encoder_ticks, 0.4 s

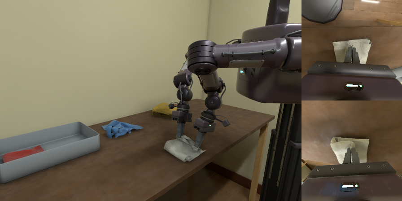R joints 80 57 -111 122 -49 -17 15, 369 -136 858, 11 29 -95, -74 -62 -27, 4. L joints 88 -12 -118 107 -77 -23 160, 301 -48 853, 29 8 -95, 74 61 28, 2. Torso joints 773. Base. Camera 539 782 1271, -2 -97 -25, -100 2 2
2960,2697,785,3435,1495,1859,2217,4,3046,1909,703,3263,1177,1788,3864,2,773,0,0,2048

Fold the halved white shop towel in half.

3038,2577,840,3383,1362,1946,2359,6,3160,2041,730,3351,1243,1879,3779,0,773,0,0,2048
